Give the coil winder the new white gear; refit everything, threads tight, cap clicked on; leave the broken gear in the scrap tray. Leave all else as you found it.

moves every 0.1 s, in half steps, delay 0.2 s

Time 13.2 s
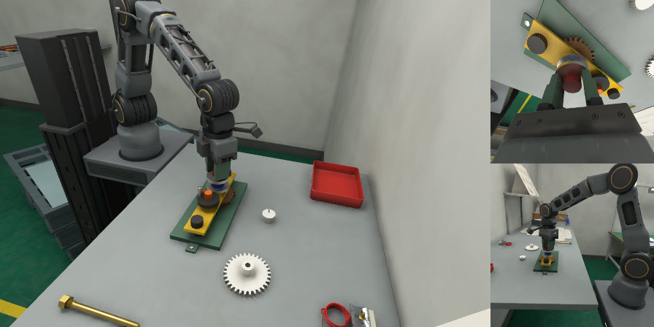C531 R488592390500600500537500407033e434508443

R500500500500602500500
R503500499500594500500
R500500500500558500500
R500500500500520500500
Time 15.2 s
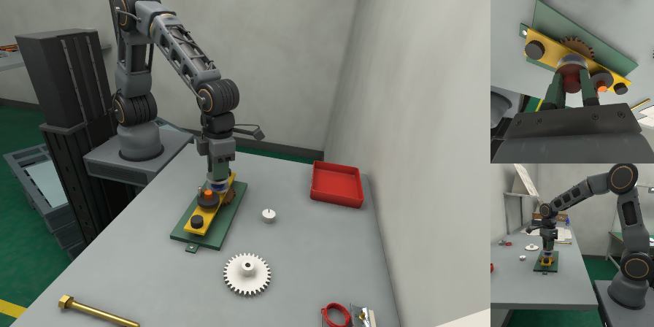C531 R488592390500600500558500418027e434508443

R500498500502390501500
R500498500502392501500
R500498500502392501500
R500498500502390501500
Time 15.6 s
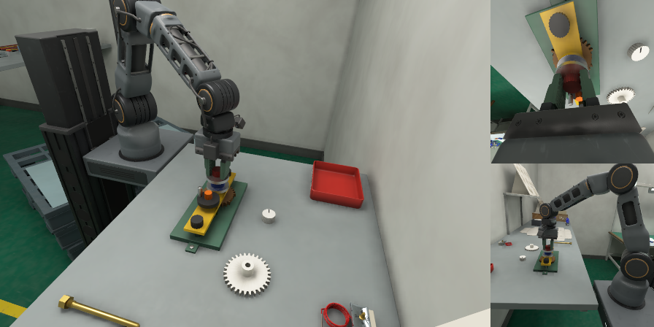C531 R488592389500600499599499488027e434508444

R500498500502390501500
R500498500502390501500
R500498500502390501500
R500498500500390500500
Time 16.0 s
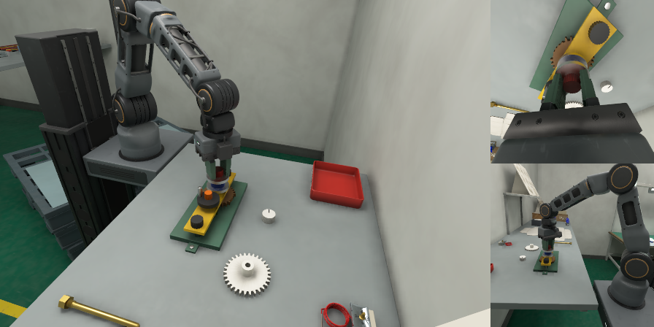C531 R488592390501600500576500565027e434508443

R500496500500390500500
R500496500500390500500
R500496500500390500500
R500496500502390501500
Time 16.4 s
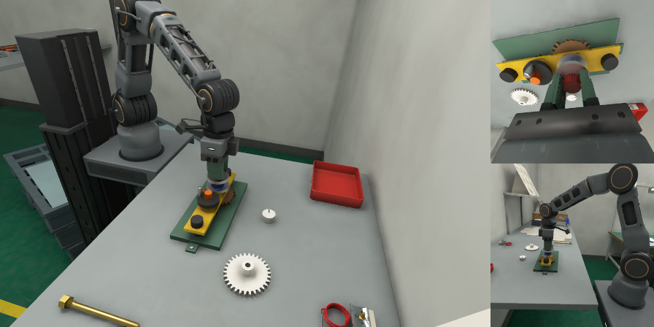C531 R488592390500600500502500600027e434508443

R500496500500390500500
R500496500500392500500
R500496500502392501500
R500496500502390501500
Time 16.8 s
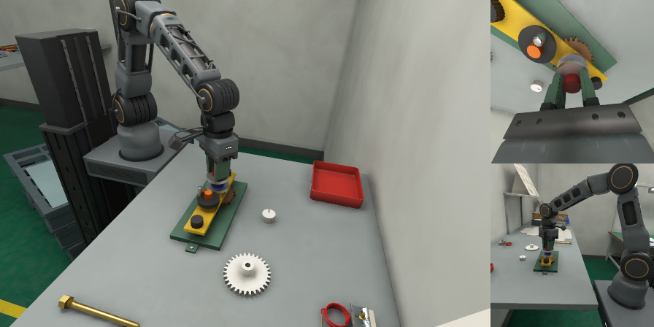C531 R488592390500600500428500569027e434508444

R500496500502390501500
R500496500502390501500
R500496500502392501500
R500496500502398501500
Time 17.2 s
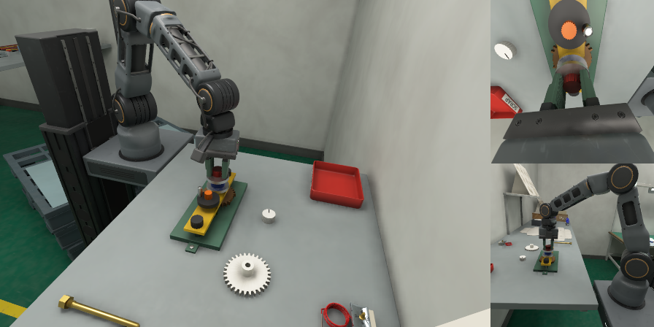C531 R488592390500600500400500492027e434508444

R500496500500436500500
hold
hold
hold
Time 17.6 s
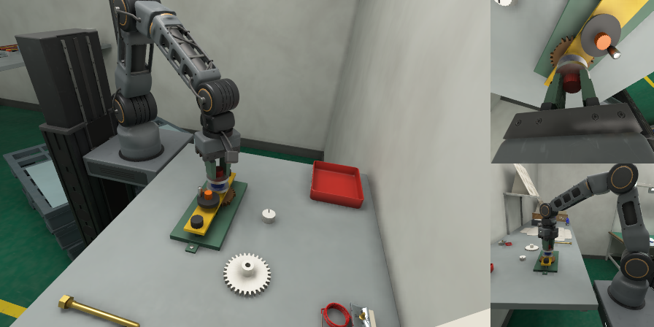C531 R488592390500600500415500447027e434508444

R500496500500500500510
R500496500500500500507
hold
hold
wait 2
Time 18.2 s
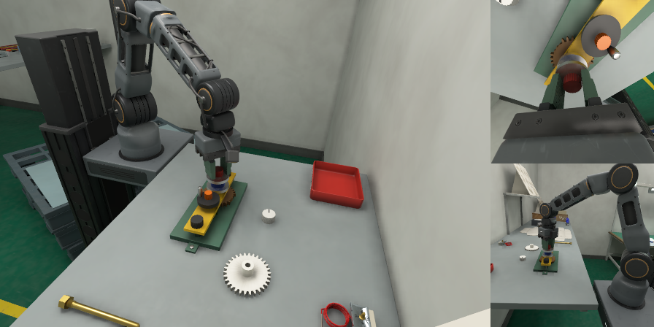C531 R488592390501600500415500447035e433507444

R500500500500524500500
R500500500499568502500
R500500500499600502500
R500502500500608500500
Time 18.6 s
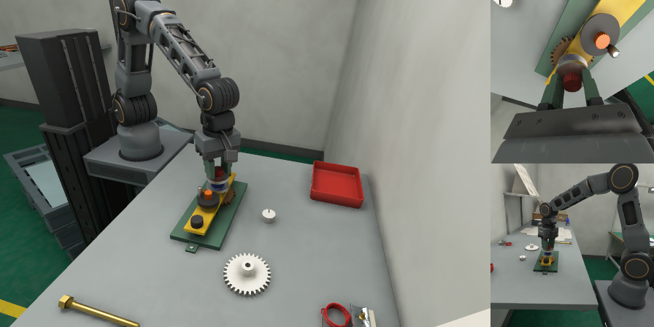C531 R488592390500600500408500460034e434508444

R500502500500608500500
R500500500500610500500
R500500500498610499500
R500500500498610499500
